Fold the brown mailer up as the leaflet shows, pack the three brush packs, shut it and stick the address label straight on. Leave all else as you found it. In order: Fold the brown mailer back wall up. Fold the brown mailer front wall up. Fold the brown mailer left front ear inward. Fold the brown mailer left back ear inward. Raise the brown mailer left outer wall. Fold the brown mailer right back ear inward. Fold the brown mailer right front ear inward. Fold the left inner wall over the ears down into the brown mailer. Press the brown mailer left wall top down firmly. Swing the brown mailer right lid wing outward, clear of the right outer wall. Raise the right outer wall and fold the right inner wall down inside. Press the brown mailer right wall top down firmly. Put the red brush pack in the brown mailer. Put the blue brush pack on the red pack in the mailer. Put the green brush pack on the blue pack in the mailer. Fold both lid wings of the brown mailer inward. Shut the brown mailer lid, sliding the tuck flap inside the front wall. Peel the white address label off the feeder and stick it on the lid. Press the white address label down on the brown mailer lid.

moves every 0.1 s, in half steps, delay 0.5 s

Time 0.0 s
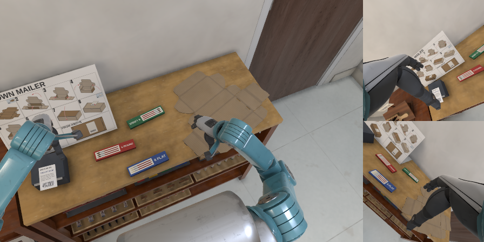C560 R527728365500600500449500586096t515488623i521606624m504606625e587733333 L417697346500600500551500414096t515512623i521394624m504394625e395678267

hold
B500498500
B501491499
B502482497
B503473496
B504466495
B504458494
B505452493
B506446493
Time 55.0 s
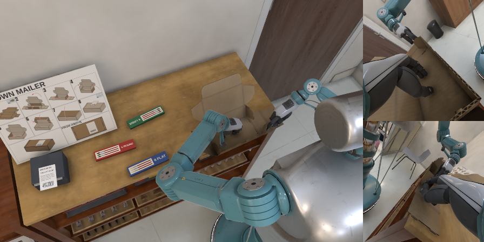C560 R612788417481598490413479455000t533578595i530608622m505540564e690746387 L562787401496600508411500453035t515480624i521432625m505428625e503733329

R495512476
R501502502i501501499
R511490534i502501499
R526482556i502500500
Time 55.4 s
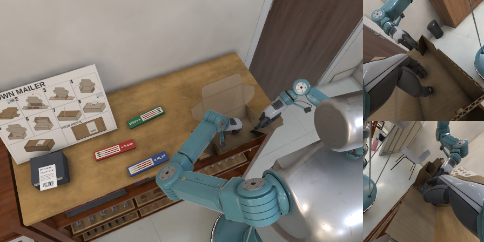C560 R600788412481598490414479454000t533578595i528609622m505540564e683749387 L562787401496600508411500454035t515479624i521432625m505428625e503733329

R547486555
R562490545499502498500i500499501
R570488544497512499500i500498501
R563484540490522497500
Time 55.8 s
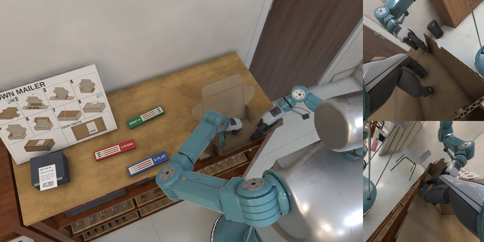C560 R599789409481598490414479454000t533578595i528611621m505540564e683749386 L562787401496600508411500454035t515479624i521431625m505428625e503733329

R536484527476532494500
R508486514462540491500
R495486508456544491500
R490486508454544492500
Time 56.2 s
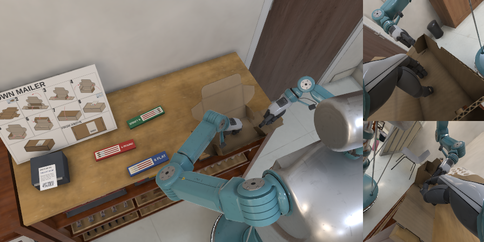C560 R610786420481598490413479456000t533578595i529611621m505540564e690745389 L562787401496600508411500454035t515479624i521432625m505428625e503733329

R491488505454544492500
R491488505456544491500
R491490504455544494500
R488494502456544497500
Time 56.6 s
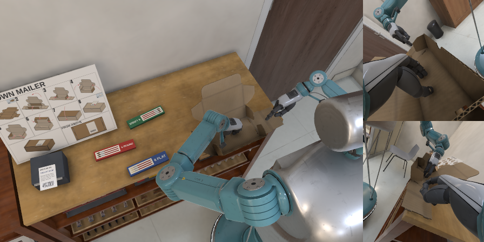C560 R617782424482596479405477479000t533578595i529610622m505540564e693744389 L562787401496600508411500453035t515479624i521432625m505428625e503733329

R487502501458544503500
R486508497460544509500
R483514494461546515500e496530444
R477518491465546522500
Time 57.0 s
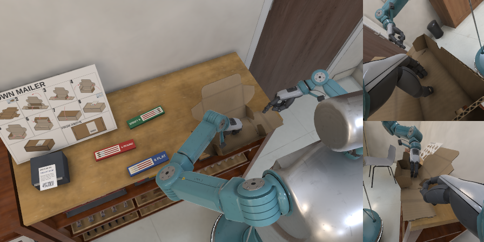C560 R614778424475584452404485523000t533578595i529610622m505540564e692745388 L562787401496600508411500454035t515479624i521432625m505428625e503733329

R476524488468546527500
R475530486471546530500
R473532485472548532500
R473528485475542529500
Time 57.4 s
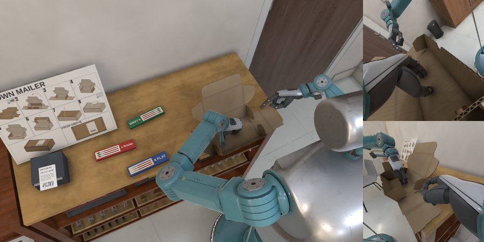C560 R611778423454566440417494556000t533578595i529610622m505540564e693749379 L562787401496600508411500454035t515479624i521432625m505428625e503733329

R484518491485524516500
hold
hold
R499502503
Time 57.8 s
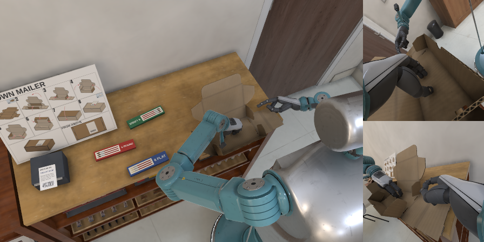C560 R605782420424539448443496582000t533578595i529610622m505540564e688756361 L562787401496600508411500454035t515479624i521432625m505428625e503733329

Rt500499501
Rt500487514i498505497m500500508
Rt498453531i496512493m500512533
Rt493413525i494517488m499547550
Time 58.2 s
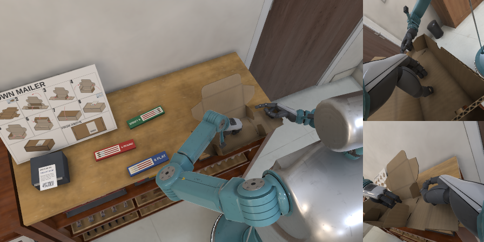C560 R602784419413525458456499590000t533578595i529610622m505540564e684758355 L562787401496600508411500454035t515479624i521432625m505428625e503733329

Rt483403501i494515488m500583536
Rt485429486m501579512
Rt490461481m498549493
Rt499486490m499518492
hold
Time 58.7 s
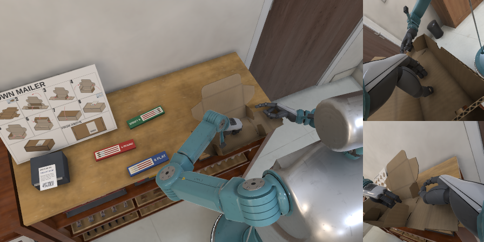C560 R602784419413526458456498590012t533553617i526617617m504543585e684758355 L562787401496600508411500454035t515479624i521432625m505428625e503733329

Rt502498498
R491506499
R471514492t496500498
R456520487500502500500t496500499
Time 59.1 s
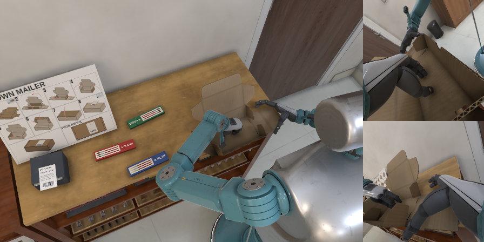C560 R602784419413526458456498590096t517468612i521629607m505625611e684758355 L562787401496600508411500454035t515479624i521432625m505428625e503733329

R453516484 Lt500498500i500497501
R452510482e487502499
R452506482e495500504
R456506480 Lt501497500
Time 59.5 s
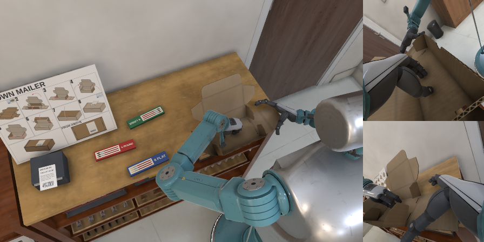C560 R600785418413526458456498590096t519463607i521629607m504630608e683758355 L562787401496600508411500454035t515479624i521432625m505428625e503733329

R472508489 Lt501496500i500497501
Li500498501m500501500
hold
hold
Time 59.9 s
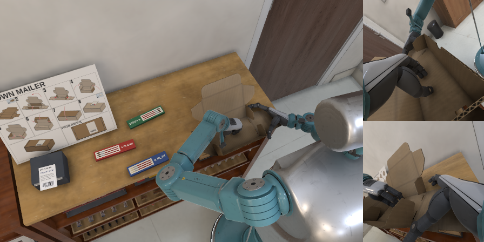C560 R591787415413527459457498590096t515464606i521629607m504630608e680759354 L562787401496600508411500453035t515480624i521432625m505428625e503733329

Rt500504504i500496504m500496504 Lt501497500i500497501
R497502499t500510509i500490509m500490509 Lm500499500
Rt500512509i500488509m500489509
Rt501502502i500497502m500488509 Lt501498500
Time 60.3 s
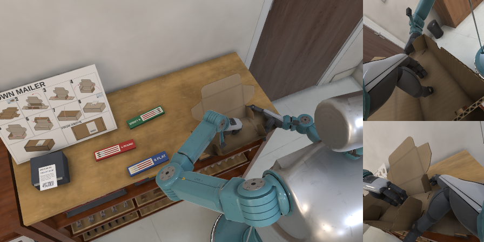C560 R587788413414528459456499590096t515464606i521629607m504630608e679759355 L562787401496600508412500453035t515480624i521432625m505428625e503733329

R497504499t501502500i500497501m500500499
Rt501503501i500498501
Rt500505503i500494504m499502498 Lt501497500
Ri500495503
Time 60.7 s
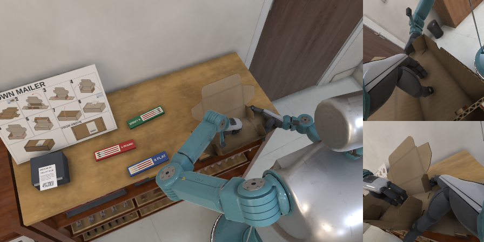C560 R587787413414528458456499590096t514468611i521623613m504622615e679759354 L562787401496600508411500453035t515480624i521432625m505428625e503733329

R499502498 Lt501496500i500498501m500501500
hold
R499500498
R500498500
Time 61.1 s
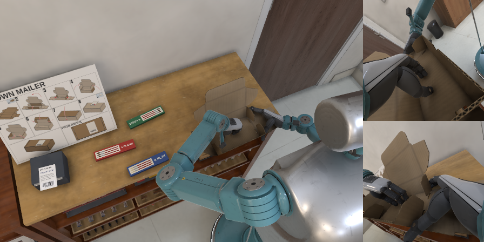C560 R587788413414528458456499590096t515469611i521621614m505621615e679759354 L562787401496600508411500453035t515480624i521432625m505428625e503733329

R500496500t500503501i500496502m500499500 Lt501497500i500497501
R501494502t501503502 Lm500499500
R501492502t501504502i501495502 Lt501498500
R501492504t503504503m500499501
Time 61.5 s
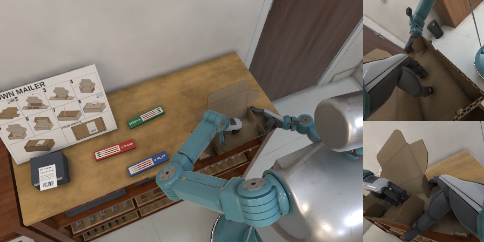C560 R587787412413527458456499590096t515471613i521619615m504620616e679759354 L562787401496600508411500453035t515480624i521432625m505429625e503733329

R501492504i501496502
R503492503t502505503i500495503m500497502 Lt501497500
R503492503t501507503i500494504m500496502 Lt501496500m500501500
R501494504t501508503i500493503m500496502 Li500498501
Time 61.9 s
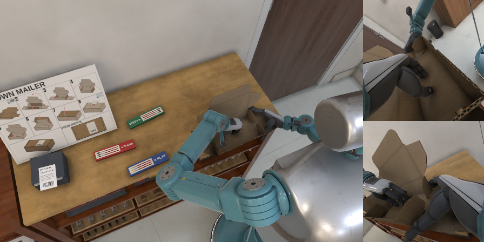C560 R588786412413526458456498590096t513473614i520618616m504619616e679759354 L562787401496600508411500453035t515480624i521432625m505428625e503733329

R501494504t502509503i501492503m500496502
R501496502t502508503i501492503m500496502
Rt502508504i501492504m500496502 Lt501497500i500497501
Rt501508503i501490504m500496502 Lm500499500
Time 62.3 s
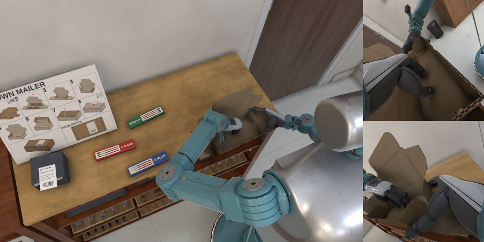C560 R588784412413526458457498590096t514477617i520614618m504616618e681759353 L562787401496600508411500454035t515480624i521432625m505428625e503733329

Rt501509503i501489504m500495502 Lt501498500
Rt501511503i501487504m500493502
Rt501512503i500486504m500493502
Rt501513503i500485505m500492503 L492512495i500496501
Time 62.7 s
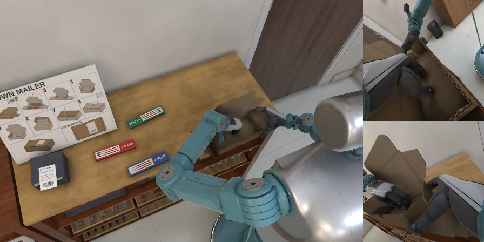C560 R589783413413526459457498590096t514483619i520611620m504612620e681759354 L562787401496600508411500453034t515480624i521432625m505429625e503733329

Ri500487505 L492472495t501501500i500493501m500497500
Rt500508502i501490504m500494502 L487430494t500506500i501490500m500493500
Rt499504501i501493503m500496501 L479402489500500500500t500509500i500491500m500492500
Rt499500500i501495502m500498501 L466406479497500499500i500494500
Rt499499499i500496501m500499500 L451414472497500497500
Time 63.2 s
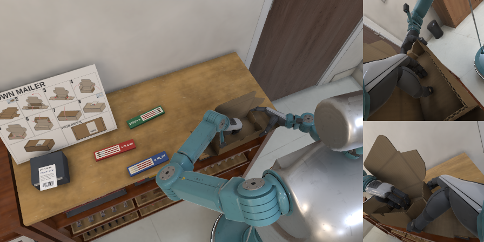C560 R589783413413526459457498590096t515486621i520610621m504610622e681759354 L562787401496600508411500454035t515480624i521432625m505428625e503733329

Rt500498499i500497501m499500500 L438428466495502493500
Rt500498498i500499500 L426446464498502490500e454454442
Rt500498499m500501499 L417466461501502487500
Rm500502499 L407484458502502482500
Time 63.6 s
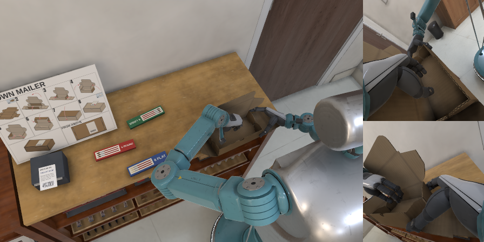C560 R589783413413526459457498590096t515485621i521610622m504610623e681759353 L558772399496600507411499454049t515485624i521421625m505421625e496726328

Rt500502501i500498501m500501500 L400494457503504480500
Rt500506502i500495502m500498500 L398498458505504479500
Rt500508503i500494502m500497501 L403506460507504478500
Rt500505502i500495502m500498500 L414520464509504473500
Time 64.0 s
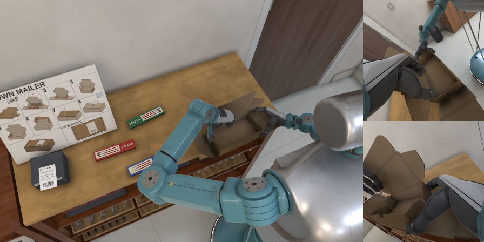C560 R589783413413526459457498590096t515482619i521610622m504610623e681759353 L546759393500600506411503454053t515487624i521420625m505419625e489718320

Rt500503501m500498501 L425536471512502465500
Rt500501500i500498501 L440554482518500459500
Rt500499499m500499501 L460564492521500460500
Ri500498501 L488568502518500468500
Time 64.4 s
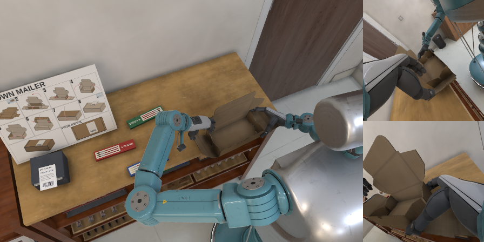C560 R589783413413526459457498590096t515482619i521610622m504610623e681759353 L523756383516598509412519457053t515487624i521420625m505419625e483711299

Rt500499500m500501500 L511562511513500473500
L531546518509500479500e526542535
L541526523507500485500
L546508525505500492500
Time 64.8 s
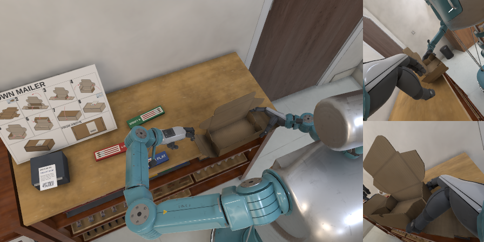C560 R588783413413526459457498590096t515483620i521610622m504609623e681759353 L509765377542589520420547461053t515487624i521420625m505419625e487719297

Rt500500499 L550498524503500492500
L552492523503500492500
L552492523503500492500
Ri500499500 L552492525505500492500
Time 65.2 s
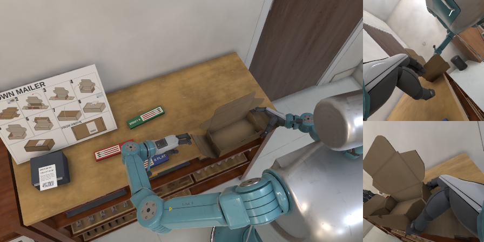C560 R588783413413526459457498590096t515481619i521610622m504610623e681759353 L513775380558576528431564467053t515487624i521420625m505419625e493728303

Rt501501501 L550492526505500492500m499498500
Rt500502501i500498501 L550494526503500492500e512512515
Rt500504502i500496502m500499500 L547496523m499497501e508510514
Rt500505502i500494502 L542502520m500497501e509510512
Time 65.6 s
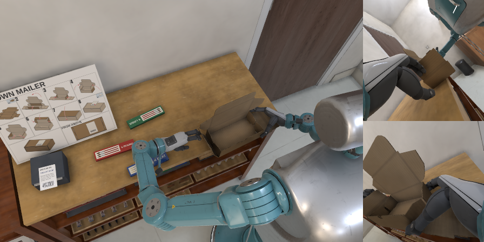C560 R589783413413526459457498590096t515480618i521610622m504610623e681759353 L523774386563572530435570469053t515487624i521420625m505420625e496732305

Rt500504502i501493503 L539508517498502505500
Rt500502501i501494503 L541516517494502513500i501497501m500496501
Ri501493503 L542526514493502515500i501495501
Ri501492504m500501500 L540532510492502514500i501493501m501493501
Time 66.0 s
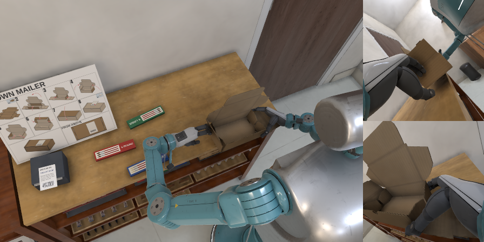C560 R589783413413526459457498590096t515480618i521613621m504610623e681759353 L534773391567567533440574471052t515487624i521420625m504421625e498735307

Rt503503501i501491504 L537532507494504511500i501491501
Li501489501m502490501
L530518501i501487501m502489502
Rt503504502 Li501486501m502488502
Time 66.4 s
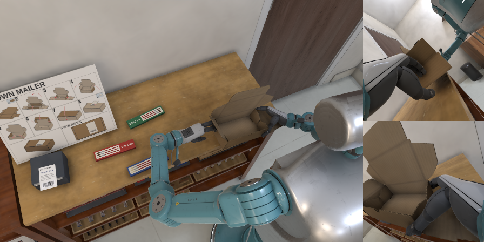C560 R591783414412526459458499591096t513479618i520617619m504609623e682758354 L539773395564569532438572469049t515488624i521425625m503423625e499736309

Rt503506503i501489505m500499500 Li501484501m502487502
Rt503507503 Li501483501m502486502
Rm500498500 L519512499i501482501m502485502
L510512494497506510500i501481501m502484502
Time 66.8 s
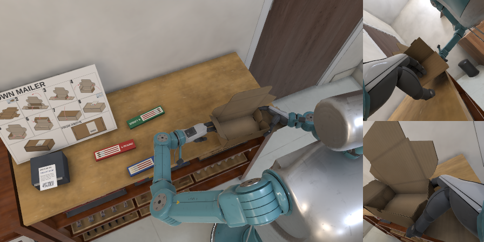C560 R592783415413526459457498590096t512479617i520617619m504610623e683758354 L540776395562572531436570468047t515487624i521426624m504424624e500736310

L501512491497504510500i501480500
L494508490497504508500i501481499m502486501
Rt504506503 L487508488497502508500i501482499m501488501
Rt503506503m500501500 L484506487497502508500
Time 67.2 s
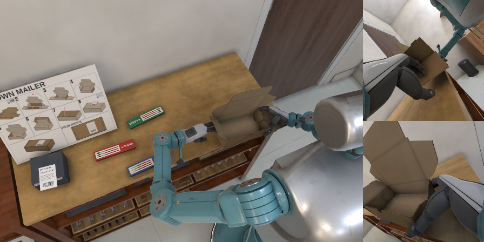C560 R592783414413526459457498590096t511478617i520617619m504609623e683758354 L540777395562572531436569467048t515487624i521425625m504423625e499736309

Ri500490504 L479504484497502508500i500489500m500495501
Rt501506503 L473502485497502508500i500493500m500499501
Ri499492503 L468502482497502508500i500497500m500503500e483480494
Rt499505502i500493503 L461502483497500508500i500501499m499509499
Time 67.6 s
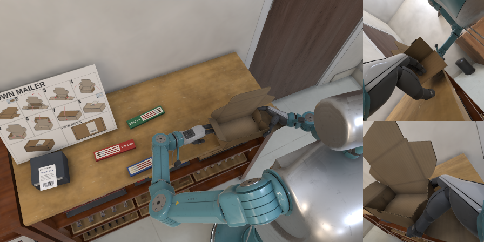C560 R590783414413526458456498590096t512479617i521616619m504609623e682759354 L537778393560575529433567467057t515487624i522417625m505415625e498735308

Ri500494503 L459500482496500506500i500506500m499509499
Rt499504501 L458498480496500506500i500510500m499508499
Rt500502501m500501500 L458498480498500505500i500509500m500504499
L455498479498500505500i500507500m500501500
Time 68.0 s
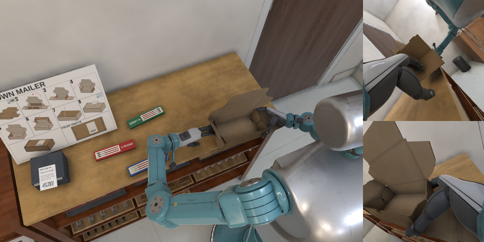C560 R589783413413526458456498590096t514478618i522614620m504609623e681759354 L531779389556578527430563466065t515488624i522407626m505409627e495732306

Ri500493503 L455498479498500505500
Rt501502501 L457496478498500505500
L473498485
L490500495
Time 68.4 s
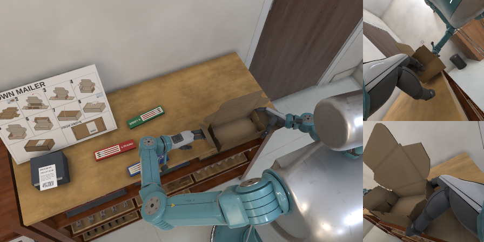C560 R588783413413526458457498590096t514479618i522616620m504609623e681759353 L522779385553581526427559465056t515488624i521414625m504419625e493729304

hold
hold
Ri500496502
Rt500501500i500498501
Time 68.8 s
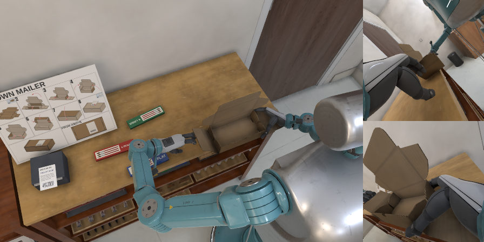C560 R588783413413526459457498590096t514478618i522614620m504610623e681759353 L513778381550583525425556464054t515488624i521419625m504419626e491726302

Rt500499500i500500499
Rt500498499i500500499m500502499
Rt500498499i500501499
Rt500498498i500503499m500503498
Rt500497498i500503499m500503498
Rt499498498
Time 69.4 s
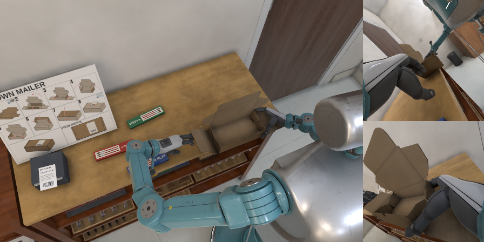C560 R588783413413526459457498590096t514477618i522615620m504610623e681759353 L513778380550583524425556464053t515488624i521419625m504419626e491726302

Ri500500499
hold
Rt501500500
Rt501504501i499492504m500499500
